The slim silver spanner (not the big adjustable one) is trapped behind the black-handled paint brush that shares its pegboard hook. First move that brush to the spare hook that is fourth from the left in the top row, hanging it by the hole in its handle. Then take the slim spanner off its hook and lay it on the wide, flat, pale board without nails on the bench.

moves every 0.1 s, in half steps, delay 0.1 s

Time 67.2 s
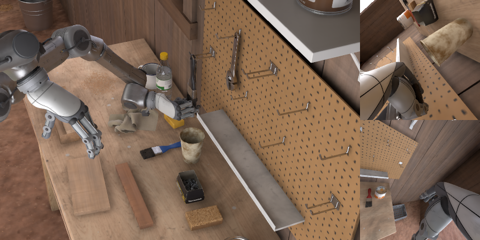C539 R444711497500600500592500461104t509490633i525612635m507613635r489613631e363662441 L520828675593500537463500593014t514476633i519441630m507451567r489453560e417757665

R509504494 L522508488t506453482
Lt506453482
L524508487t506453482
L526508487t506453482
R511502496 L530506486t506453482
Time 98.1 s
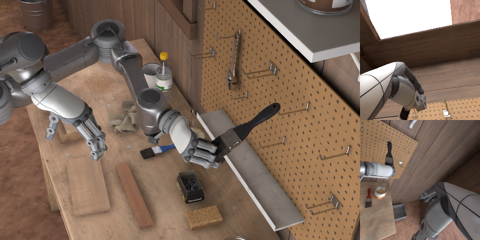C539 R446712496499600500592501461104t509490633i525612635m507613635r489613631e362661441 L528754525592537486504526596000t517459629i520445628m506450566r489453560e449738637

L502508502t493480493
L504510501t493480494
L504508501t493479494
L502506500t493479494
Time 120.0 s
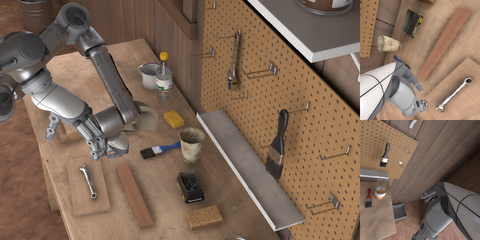C539 R446712496499600500592501461104t509490633i525612635m507613635r489613631e362661441 L442842627441575530420450468013t515470634i516428636m507453579r489456570e417737664

hold
hold
hold
hold
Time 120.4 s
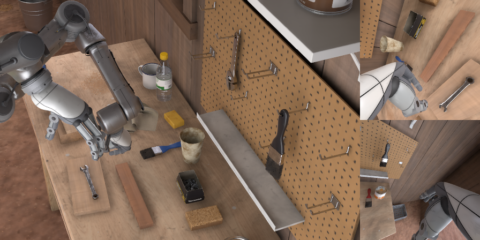C539 R446712496499600500592501461104t509490633i525612635m507613635r489613631e362661441 L443842628441575530420450468013t515470634i516428636m507453579r489456571e417737664

hold
L496500499
hold
hold
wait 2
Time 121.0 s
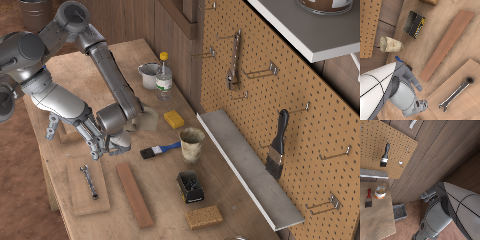C539 R446712496499600500592501461104t509490633i525612635m507613635r489613631e362661441 L443842628441575530420450468013t515470634i516428636m507453579r489456571e417737664

hold
hold
hold
hold
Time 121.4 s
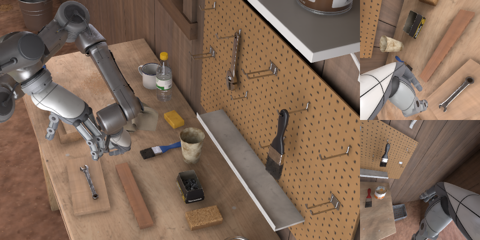C539 R446712496499600500592501461104t509490633i525612635m507613635r489613631e362661441 L443842628441575530420450468013t515470634i516428636m507453579r489456571e417737664

hold
hold
hold
hold
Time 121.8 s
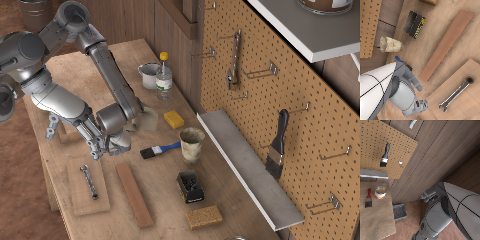C539 R446712496499600500592501461104t509490633i525612635m507613635r489613631e362661441 L443842628441575530420450468013t515470634i516428636m507453579r489456571e417737664

done
